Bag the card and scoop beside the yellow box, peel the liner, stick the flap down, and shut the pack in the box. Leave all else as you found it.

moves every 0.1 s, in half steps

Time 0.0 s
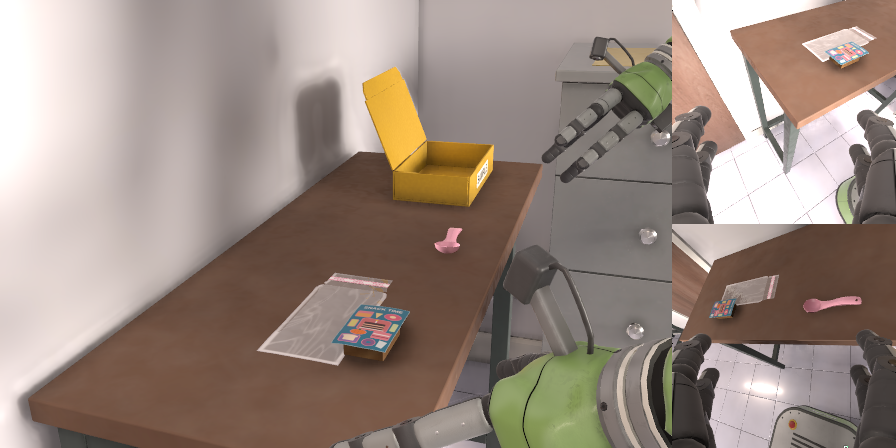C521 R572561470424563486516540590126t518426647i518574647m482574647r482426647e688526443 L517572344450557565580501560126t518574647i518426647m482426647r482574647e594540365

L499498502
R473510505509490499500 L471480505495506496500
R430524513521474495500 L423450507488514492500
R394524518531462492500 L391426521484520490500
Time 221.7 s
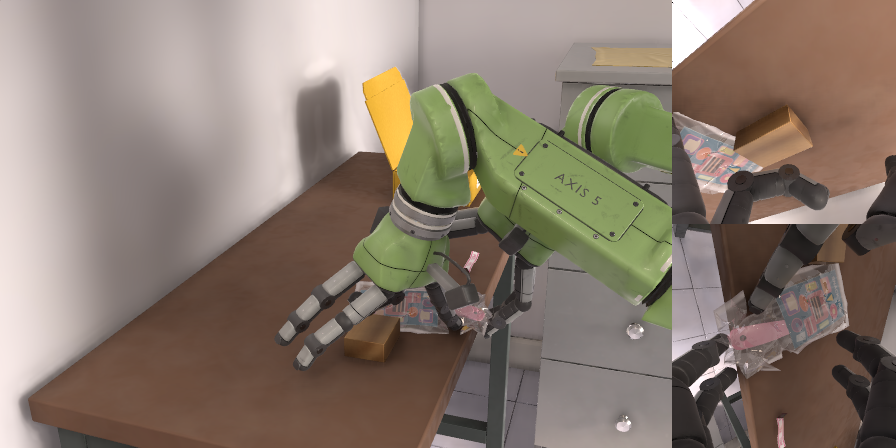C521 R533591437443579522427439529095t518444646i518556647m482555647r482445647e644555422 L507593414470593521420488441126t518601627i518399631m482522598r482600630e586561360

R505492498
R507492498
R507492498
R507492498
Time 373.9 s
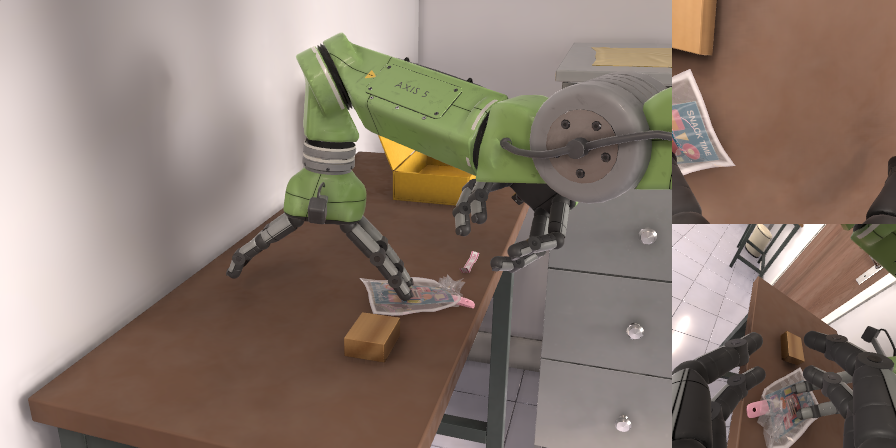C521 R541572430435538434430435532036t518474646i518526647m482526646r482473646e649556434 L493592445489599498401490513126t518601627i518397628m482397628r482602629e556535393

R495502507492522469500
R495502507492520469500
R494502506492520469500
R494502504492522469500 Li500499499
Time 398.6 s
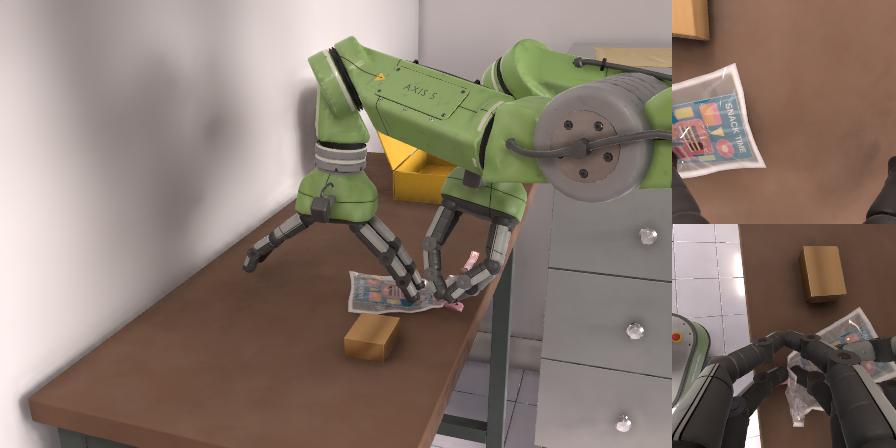C521 R531589433464586465413481545000t518495648i518506648m482512647r482497647e628541434 L497594449490600499404491527126t518601627i518398628m482398629r482602629e558536395

R508492496t500510495i500484492m500485494r500512494 Lm500498498
R511494493t500511495i500482492m500484494r500513494
R513496492t500512494i500481491m500483493r500514493
R514498490t500513494i500480490m500481492r500516492
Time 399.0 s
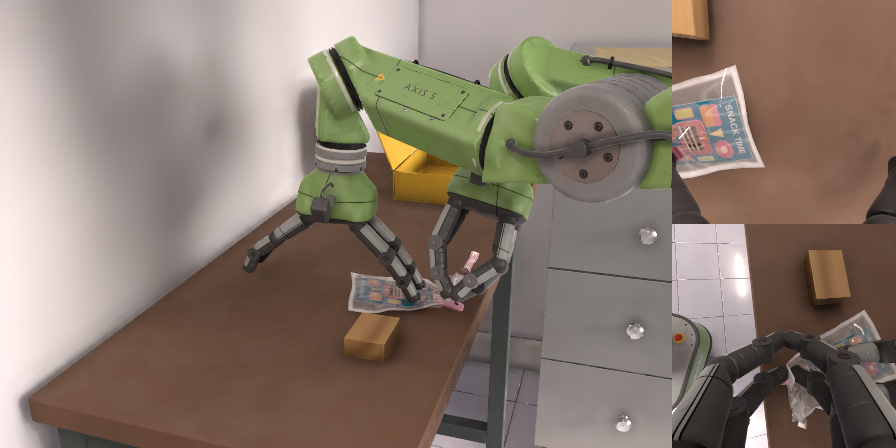C521 R533588432463586465413481545000t518495648i518506648m482512648r482497647e630541433 L497594449490600499404491527126t518601627i518397628m482397628r482602629e558536395

R513498492t500514493i500479489m500480491r500517491
R513498492t500515492i500478488m500479490r500518490
R513498492t500516492i500476487m500477489r500519489
R514500490i500475486m500476488r500520488
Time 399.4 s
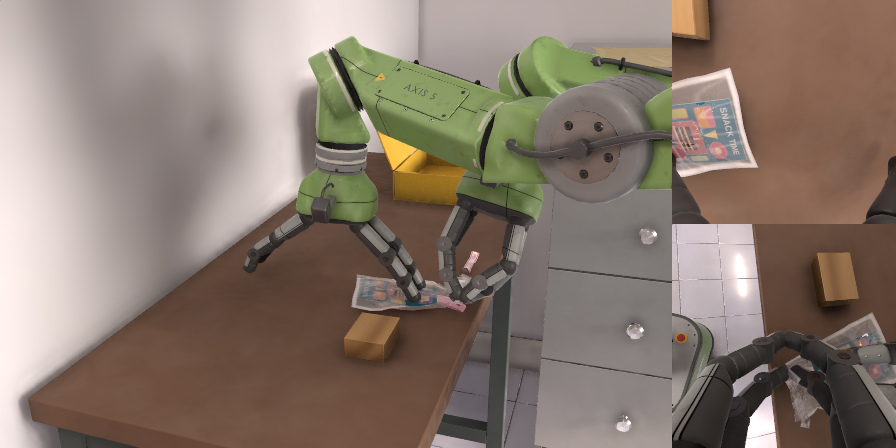C521 R535588430463586465413481545000t519496647i518506648m482512648r482498647e632542432 L497594449490600499404491527126t518601627i518397628m482397628r482602629e558536395

R513498492t500517491i500474486m500475488r500521488 Li500501501
R510498495t500518491i500473485m500474487r500522487
Rt500519490i500472484m500472486r500524486 Lm500499499
Rt500520489i500470482m500471485r500525485 Li500503502
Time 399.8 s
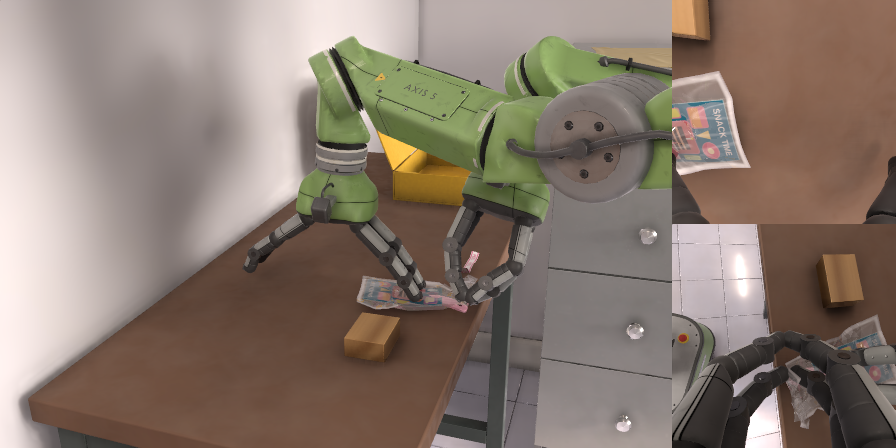C521 R536588429463586465413481545000t519496647i518506648m482512648r482498647e633543431 L497594449490600499404491527126t518601627i518396627m482397628r482602629e558536395

Ri500469481m500470484r500526484
Rt500521488i500468480m500469483r500527483 Li500504503
Rt500522487i500467479m500468482r500528482
Rt500523487i500466478m500467481r500529481
Rt500523486i500465477m500466480r500530480 Lm500500499
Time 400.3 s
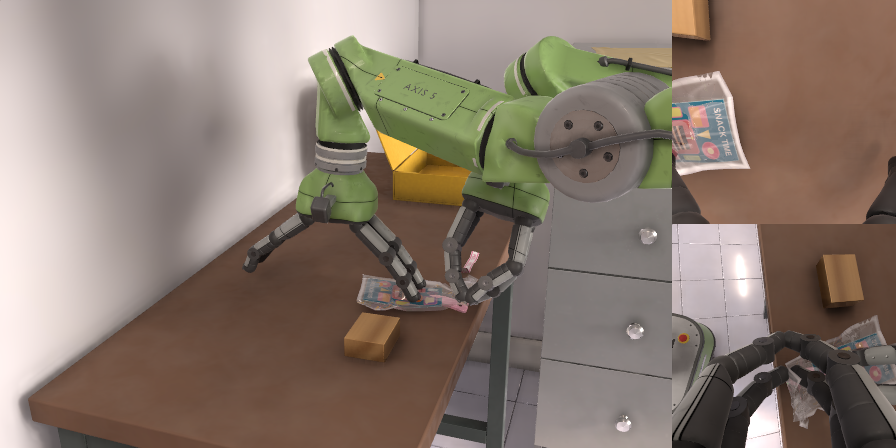C521 R536588429463586465413481545000t519496647i518506648m482512647r482498647e633543431 L497594448490600499404491527126t518601627i518397628m482397628r482602629e558536395

Rt500524486i500464476m500465479r500531479 Lm500501500
Rt500525485i500463475m500464478r500532478
Rt500525484i500462474m500463477r500533477 Lm500499499
Rt500526483i500461472m500462476r500534475 Lm500498498
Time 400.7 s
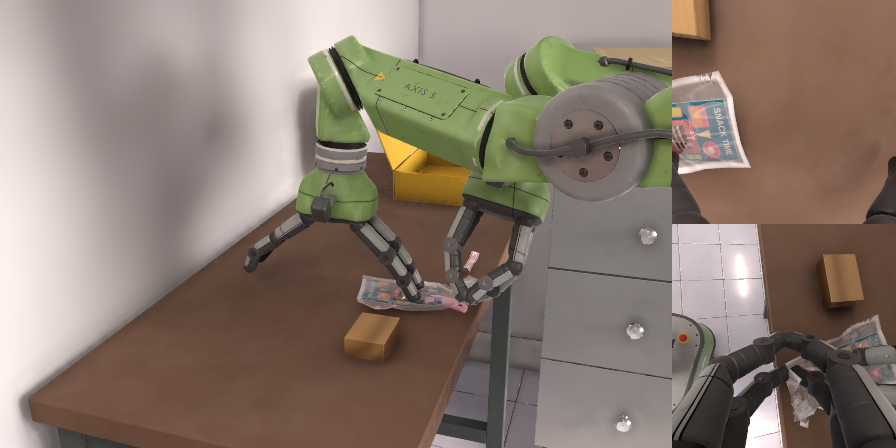C521 R536588429463586465413481545000t519496647i518506648m482512647r482498647e633543431 L497594449491600499404491527126t518601627i518398628m482399629r482602629e558536395

Rt500527483i500460471m500461475r500535474
Rt500527482i500459470m500460474r500536473 Lm500498498
Rt500528482i500458469m500459473r500536472 Lm500497498
Rt500528481i500458468m500458472r500537471
Lm500498498
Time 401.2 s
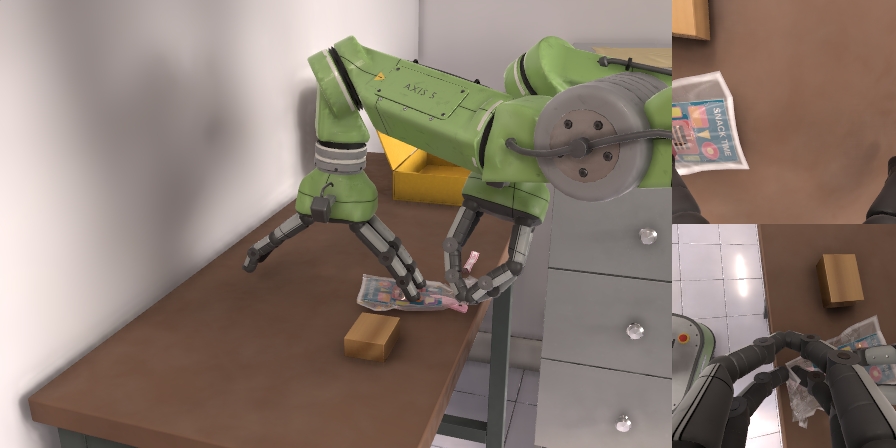C521 R536588429464586465413481545000t519497647i518506648m482512647r482498646e633543431 L497594449490600499404491527126t518601627i518398628m482396627r482602629e558536395

Li500503502
hold
Lm500501500
hold
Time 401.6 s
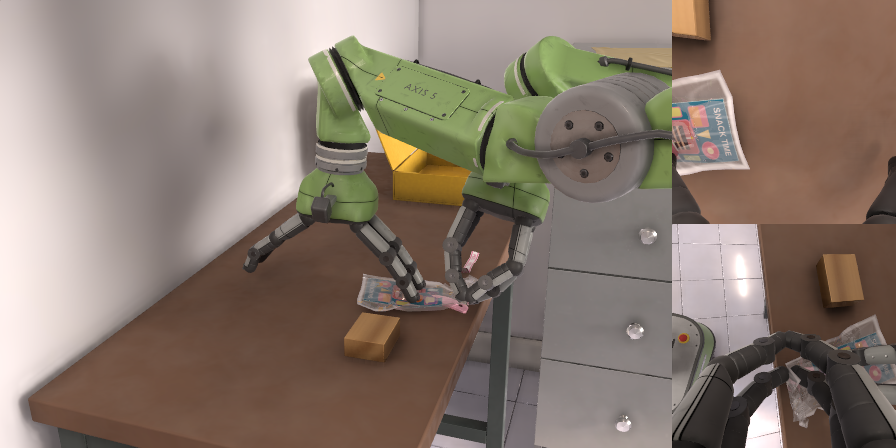C521 R536588429464586465413481545000t519497647i518506648m482512647r482498646e633542431 L497594448490600499404491527126t518601627i518399629m482398629r482602629e558536395

Li500501501
hold
hold
Li500501501m500497498
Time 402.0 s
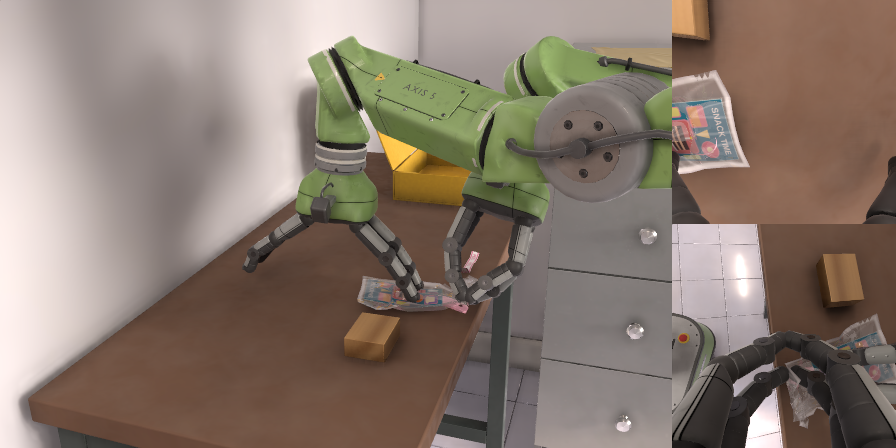C521 R536588429464586465413481545000t519497647i518506648m482512647r482498646e633542431 L497594449490600499404491527126t518601627i518398629m482399629r482602629e558536395

hold
Lm500498498
hold
hold
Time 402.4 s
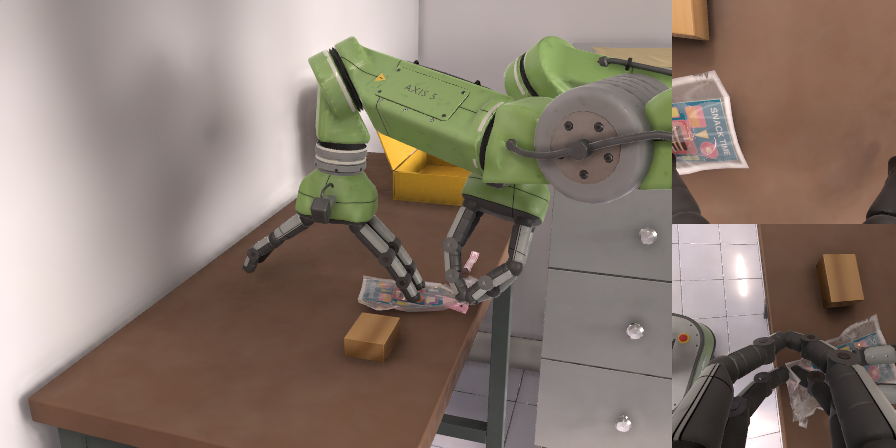C521 R536588429464586465413481545000t519497647i518506648m482512647r482498646e633542431 L497594449490599499404491527126t518601627i518397628m482397628r482602629e558536395

hold
Lm500499499
R503500499 Li500502502
R503504497
R505508498
R505508498 Li500503502
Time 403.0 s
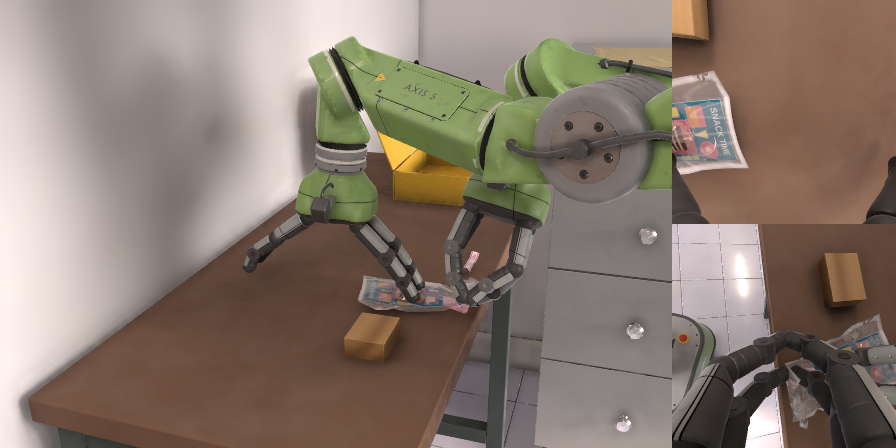C521 R536589429464586465413481545000t519497647i518506648m482512647r482498646e634543431 L497594449490599499404491527126t518601627i518397628m482397628r482602629e558536395

R507508498
R507508498
R507508498
hold
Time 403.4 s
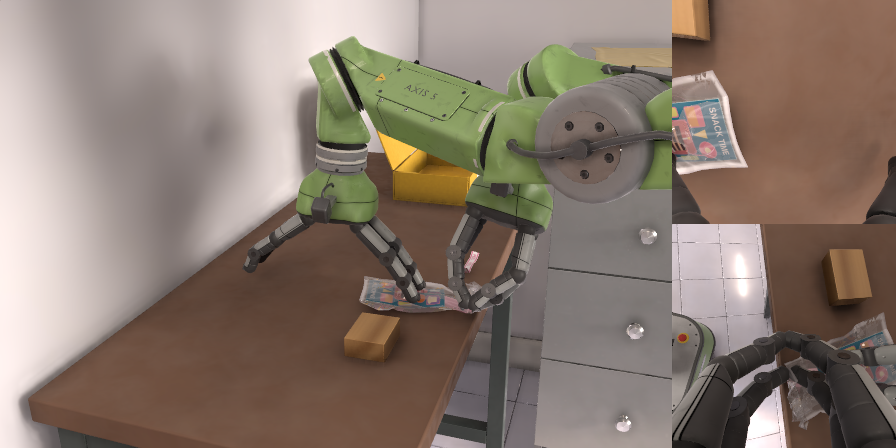C521 R537590429463586465413481545000t519497647i518506648m482512647r482498646e635544431 L497594448490600499404491527126t518601627i518398629m482397628r482602629e558536395

R503502499
hold
hold
R504500499t500527482i500458469m500459473r500536473
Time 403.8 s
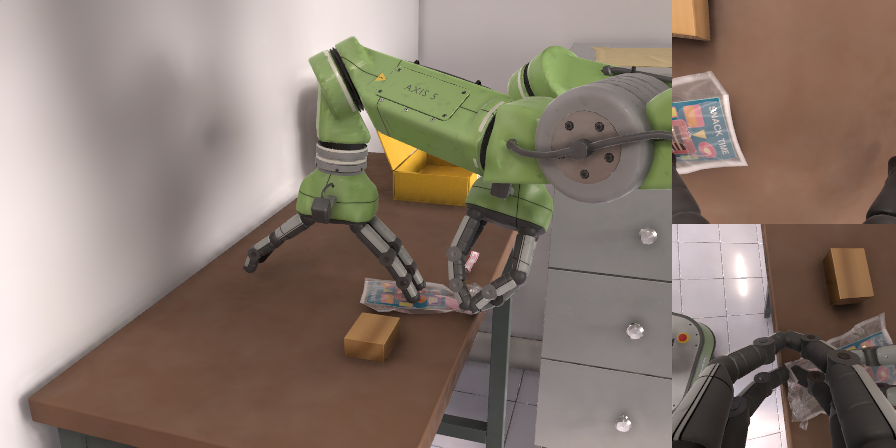C521 R537590429463586465413481545000t519497647i518506648m482512647r482498646e635544431 L497594448490600499404491527126t518601627i518398629m482397628r482602629e558536395

R505500498t500515490i500472481m500471483r500523484
R505500498t500490498i500502495m500498496r500494497 Li500502501
R505498498t500477500i500525498m500518499r500472500 Lm500501500
R508498496t500473501i500528500m500523500r500468501 Li500501501
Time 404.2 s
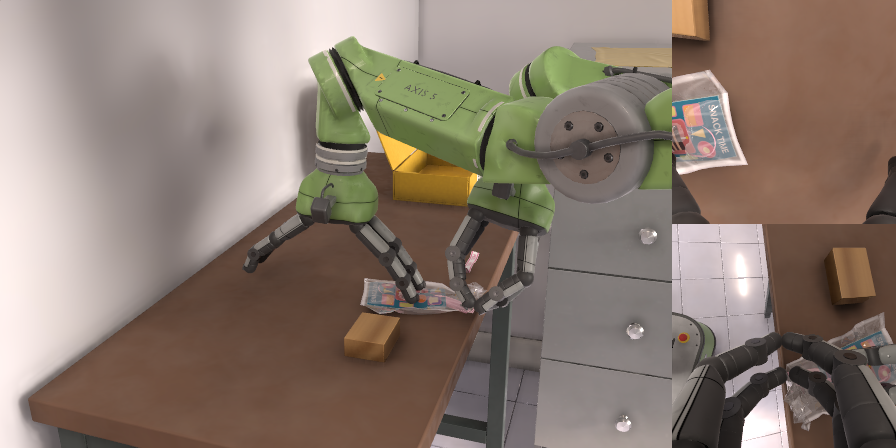C521 R538591428464586465413481545006t518487645i518509645m482514645r482492645e635544431 L497594448490600499404491527126t518601627i518399630m482398629r482602629e558536395

R507496498t500480501m500522501r500473502
R505496498m500510500r500488500 Li500499500m500498499
R504494499r500497500 Li500499500m500497498
R504486501 Lm500498498
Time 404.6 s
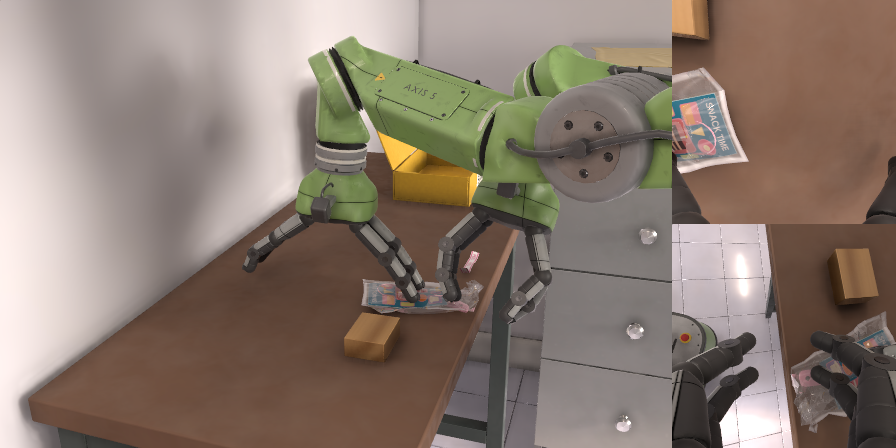C521 R539590428464586465413481545049t518467646i518532646m482534646r482466646e636544430 L497594449490600499404491527126t518601627i518397628m482397628r482602629e558536395

R502478505m500499500
R502476507 Li500502501
R502476511
R502476520 Li500502501
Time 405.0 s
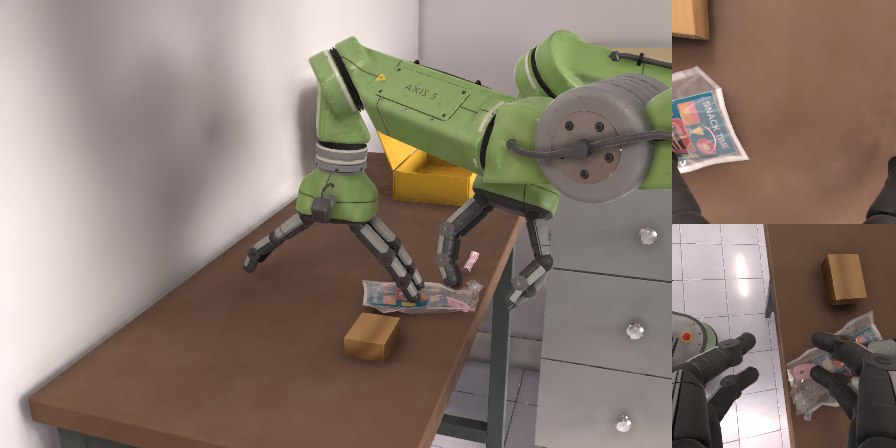C521 R539586429464586465413481545049t518467646i518533646m482533646r482467646e636542431 L497594449490599499404491527126t518601627i518397628m482398629r482602629e558536395

R501478526 Li500502501
R501480528
R501482526 Lm500498498
R500488517
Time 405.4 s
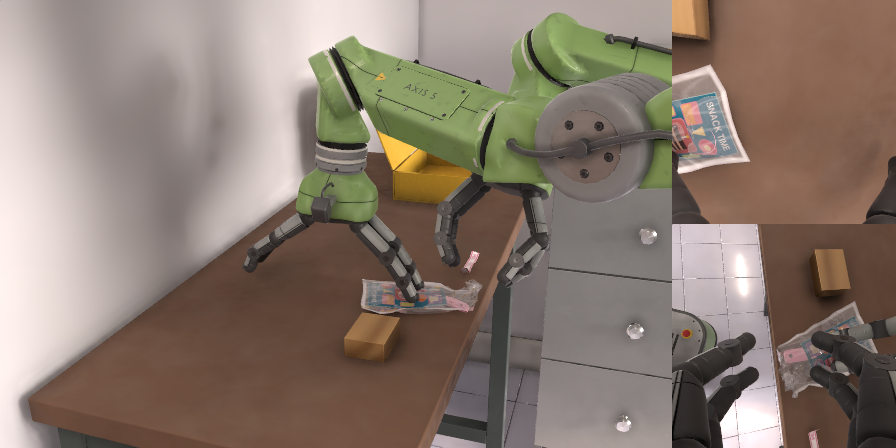C521 R539582435464586465413481545049t518467646i518533646m482533646r482467646e634540433 L497594449490600499404491527126t518601627i518399629m482399629r482602629e558536395

Lm500497498
hold
R503500499 Li500499499m500498498
hold
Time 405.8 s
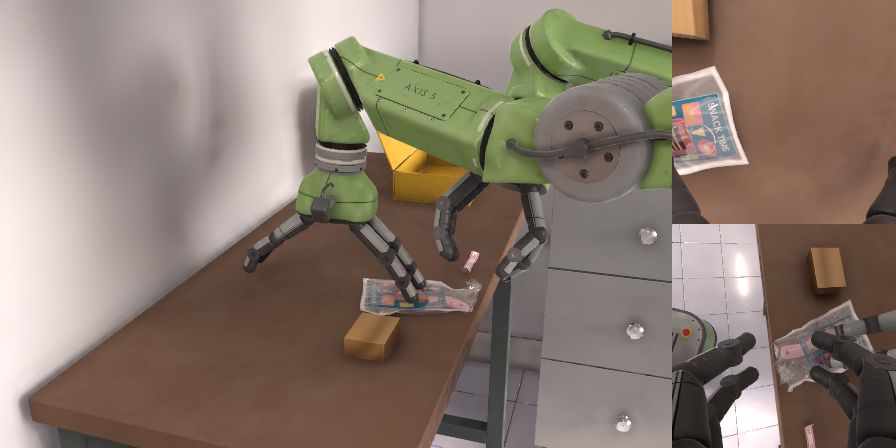C521 R539581436464586465413481545049t518467646i518533646m482533646r482467646e634540434 L497594448490600499404491527126t518601627i518399629m482396627r482602629e558536395

R503500499503500499500t500503500i500498500m500498500r500503500
R502508501513494494500t500505500i500495500m500495500r500505500 Lm500501500
R501516503525488490500r500505500
R501518504533484486500t500504500i500495500m500495500r500505500 Li500498498m500499499
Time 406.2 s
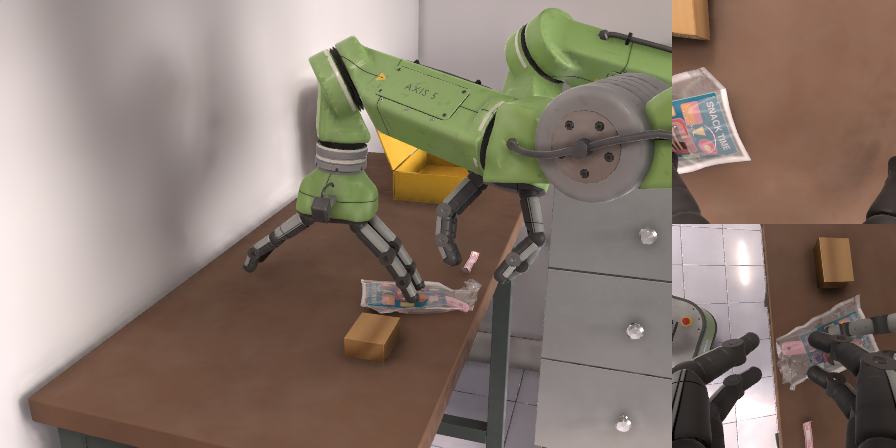C521 R539583437468590471410481540042t518471647i518529646m482530646r482470647e632539433 L497594449490599499404491527126t518601627i518399629m482399629r482602629e558536395

R501518504533484486500t500503499i500496499m500496499r500505499
R499518502527486488500t500512496i500483495m500483495r500517495
R501520503522490491500t500502500i500497500m500497500r500504500 Li500498498
R502518501t500509498i500487497m500487497r500513497 Li500498498
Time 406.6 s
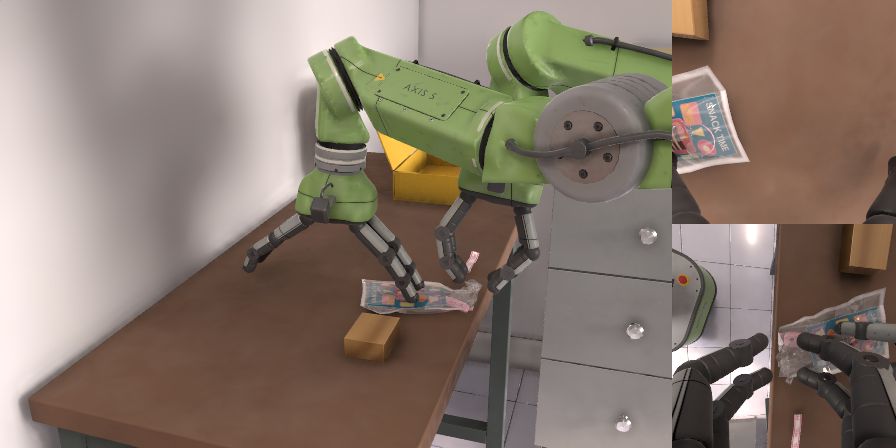C521 R539587438478597486406483528024t518479644i518519644m482520644r482481644e627538430 L497594449490600499404491527126t518601627i518398629m482398629r482602629e558536395

R503518499504498499500t500494503i500508503m500507503r500492503
R501518498t500495502m500507502r500492502
R501516498
R503510499 Li500497498
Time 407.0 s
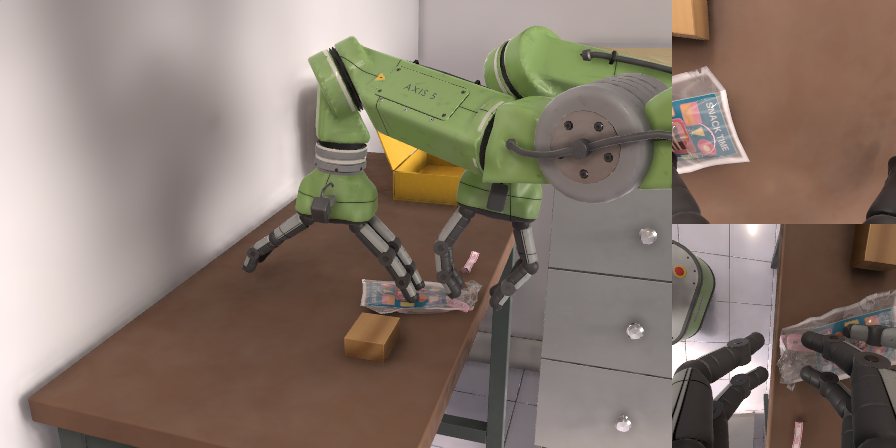C521 R539591438479597489405483526034t518475647i518525647m482524646r482475647e627540430 L497594449490599499404491527126t518601627i518398629m482398629r482602629e558536395

hold
hold
Li500501500
R502496501
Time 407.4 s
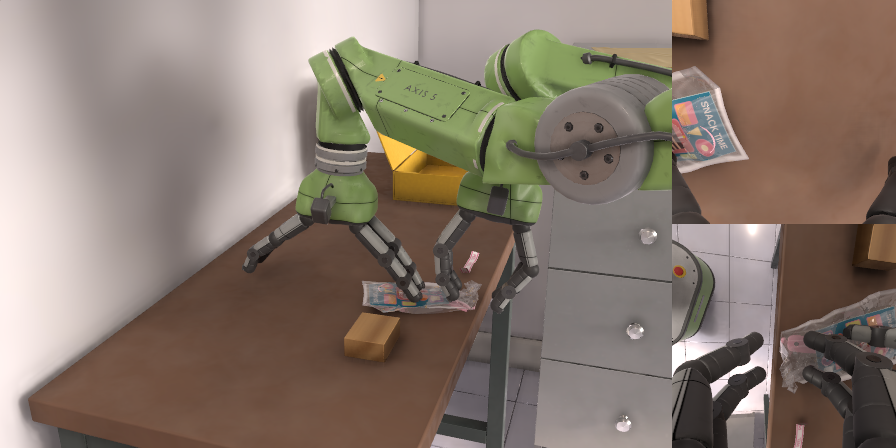C521 R539592438479597489405483526036t518474647i518526647m482526647r482474647e628540430 L497594449490599499404490527126t518601627i518395627m482397628r482602629e558536395

R502482501501502509500 Li500502501
R504468499502504520500
R510464497503504529500
R510466497506506532500
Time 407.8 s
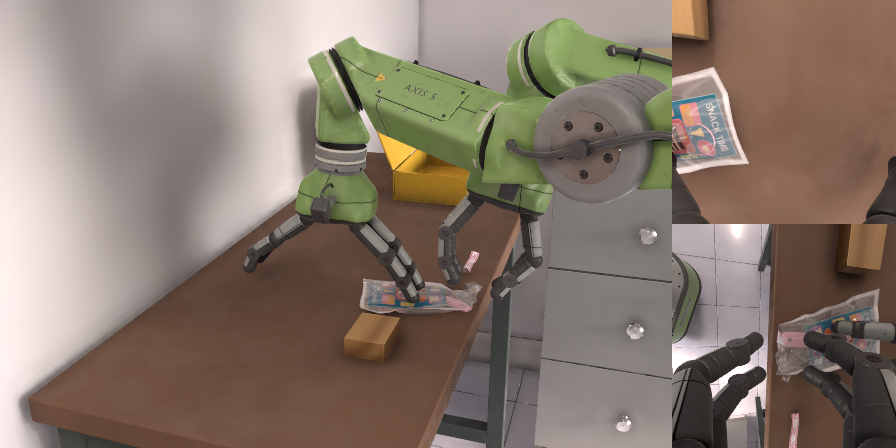C521 R539587438468594491408471527036t518474647i518526647m482526647r482474647e634542429 L497594448490600499404491527126t518601627i518398629m482398628r482602629e558536395

R511470498507506534500
R512474496508506532500
R508484496505504521500
hold
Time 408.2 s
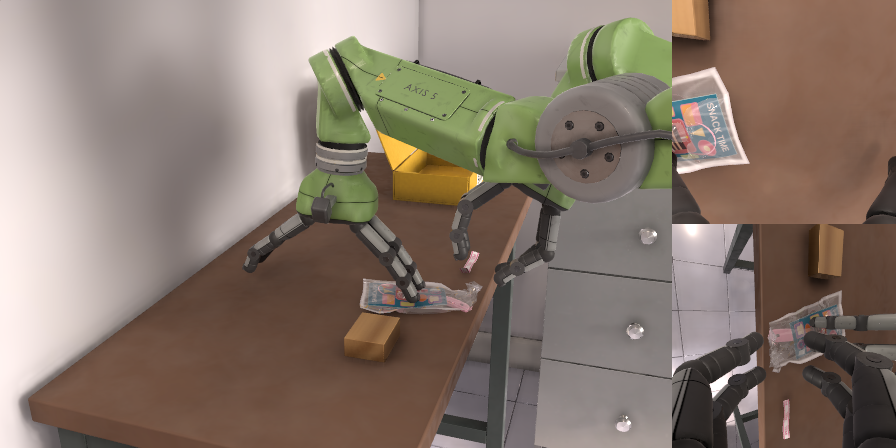C521 R541581437448586497418451529036t518474647i518526647m482526647r482474647e646548426 L497594448490600499404491527126t518601627i518398629m482398629r482602629e558536395

hold
R502500501500500500500
R503500499
hold
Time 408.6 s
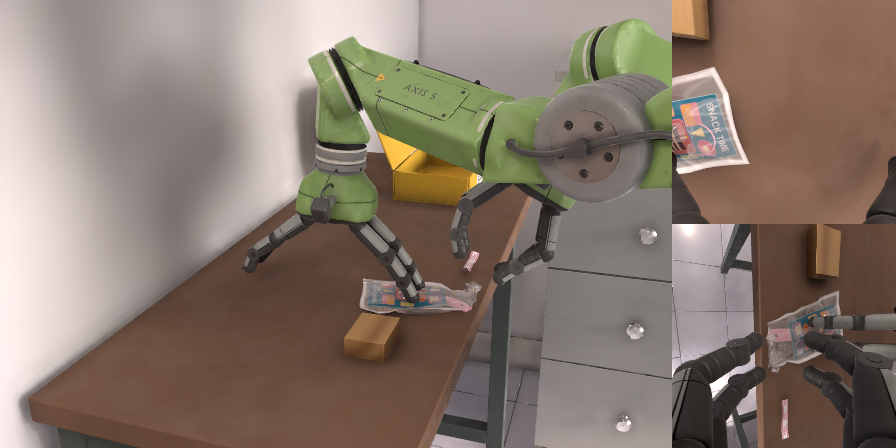C521 R541581437448585497418451529036t518474647i518526647m482526647r482474647e647548426 L497594449490600499404491527126t518601627i518398629m482398628r482602629e558536395

R503500497t500504500i500497500m500497500r500503500
R513500494505500504500t500506500i500494500m500495500r500505500
R523502489509498510500t500506500r500505500
R528502487511498512500t500506500i500494500m500495500r500505500
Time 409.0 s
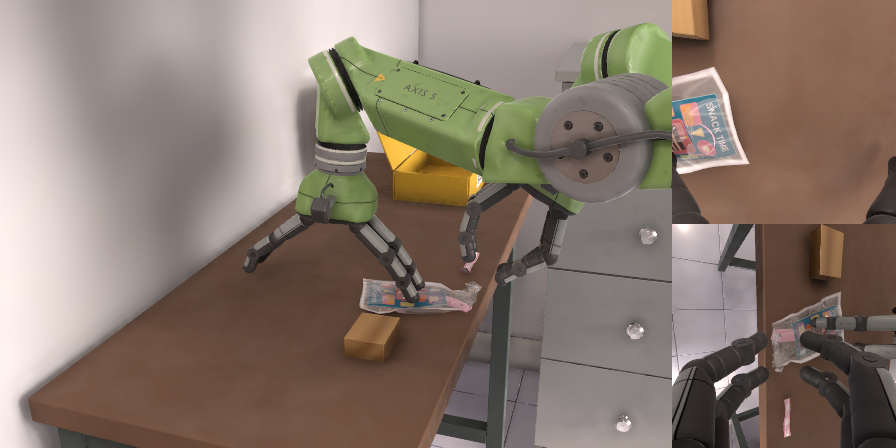C521 R543582436445584500419447527026t518480647i518521647m482522647r482478647e651550425 L497594449490600499404491527126t518601627i518398629m482398628r482602629e558536395

R530502487511498512500t500506500i500494500m500495500r500505500
R526504488511498510500t500506500i500494500m500495500r500505500 Li500498498
R520508490512498508500t500506500i500494500m500495500r500505500
R513510492509500505500t500506500i500494500m500495500r500505500
